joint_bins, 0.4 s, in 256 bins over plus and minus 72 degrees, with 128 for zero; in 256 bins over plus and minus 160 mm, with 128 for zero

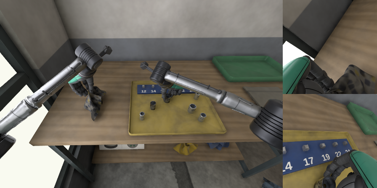R joints 68 27 -73 87 29 -101 101, 569 -137 38, 0 1 -100, 66 -75 0, 25, tips 15 25 124, 23 65 125, 6 65 125, -10 40 63, -21 39 58. L joints 56 33 -47 96 22 -114 93, 551 226 95, 0 -6 -100, -49 -87 5, 0, tips 14 -36 125, 19 -51 126, 3 -50 126, -12 -47 122, -28 -49 109. Torso joints 271. Base. Head -1 39. Camera 128 -1 488, 71 -1 -70, -1 -100 0

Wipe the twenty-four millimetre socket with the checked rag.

132 128 131 131 131 122 127 27 128 129 128 128 127 128 128 126 128 128 128 124 128 129 126 127 125 142 136 160 128 151 0 128 128 128 128 128 128 128 128 128 128 128 128 128 128 128 128 128 128 128 128 128
